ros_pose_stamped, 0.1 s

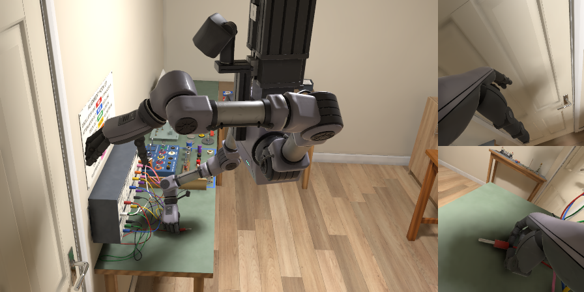R 261 -347 797, -19 6 -98, 31 95 -1, 0, tips 16 35 108, 22 55 109, 5 44 75, -11 40 66, -27 37 59. L 503 367 1620, 13 -18 -98, -98 15 -16, 96, tips 15 12 123, 26 -105 124, 5 -106 125, -16 -106 122, -40 -102 103. Base. Camera 502 1241 2103, -23 -86 -47, -97 24 4
right_pose: {position: {x: 0.2607, y: -0.3469, z: 0.7965}, orientation: {x: -0.158, y: -0.982, z: -0.012, w: 0.099}}
right_gripper: {position: 0.0000}
right_thumb: {thumb_x: 0.0159, thumb_y: 0.0349, thumb_z: 0.1076}
right_index: {index_x: 0.0216, index_y: 0.0555, index_z: 0.1093}
right_middle: {middle_x: 0.0050, middle_y: 0.0437, middle_z: 0.0745}
right_ring: {ring_x: -0.0113, ring_y: 0.0403, ring_z: 0.0661}
right_little: {little_x: -0.0270, little_y: 0.0375, little_z: 0.0594}
left_pose: {position: {x: 0.5027, y: 0.3667, z: 1.6203}, orientation: {x: 0.642, y: -0.758, z: 0.111, w: 0.007}}
left_gripper: {position: 0.0960}
left_thumb: {thumb_x: 0.0150, thumb_y: 0.0120, thumb_z: 0.1231}
left_index: {index_x: 0.0259, index_y: -0.1054, index_z: 0.1244}
left_middle: {middle_x: 0.0050, middle_y: -0.1062, middle_z: 0.1253}
left_ring: {ring_x: -0.0161, ring_y: -0.1064, ring_z: 0.1217}
left_little: {little_x: -0.0397, little_y: -0.1020, little_z: 0.1032}
base: {forward: 0.0000, left: 0.0000, turn_left: 0.000}

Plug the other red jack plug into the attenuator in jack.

right_pose: {position: {x: 0.2606, y: -0.3452, z: 0.7948}, orientation: {x: -0.166, y: -0.981, z: -0.015, w: 0.098}}
right_thumb: {thumb_x: 0.0150, thumb_y: 0.0361, thumb_z: 0.1077}
right_index: {index_x: 0.0207, index_y: 0.0518, index_z: 0.1094}
right_middle: {middle_x: 0.0050, middle_y: 0.0439, middle_z: 0.0749}
right_ring: {ring_x: -0.0114, ring_y: 0.0403, ring_z: 0.0665}
right_little: {little_x: -0.0266, little_y: 0.0375, little_z: 0.0595}
left_pose: {position: {x: 0.5028, y: 0.3671, z: 1.6206}, orientation: {x: 0.642, y: -0.758, z: 0.111, w: 0.007}}
base: {forward: 0.0001, left: 0.0001, turn_left: 0.000}
